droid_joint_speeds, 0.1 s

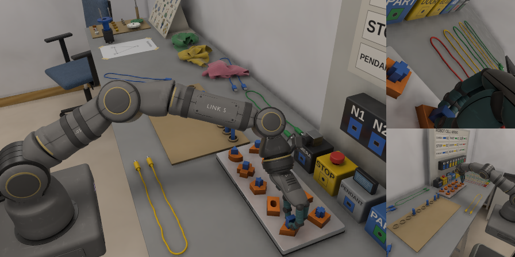R joints -3 59 -40 56 -5 62 74, 575 -258 58, -5 -3 -100, -1 -100 3, 7, tips 12 29 104, 19 49 106, 5 49 105. Torso joints 525. Base. Camera 248 -642 635, 25 79 -56, 93 -35 -7

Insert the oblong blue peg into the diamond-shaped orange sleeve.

[0.00, 0.02, 0.00, 0.02, 0.00, -0.03, 0.02, 1.00, 0.000, 0.000, 0.000, 0.000, 0.000, 0.000, 0.000, 0.000, 0.000, 0.000, 0.000, 0.000, 0.00]
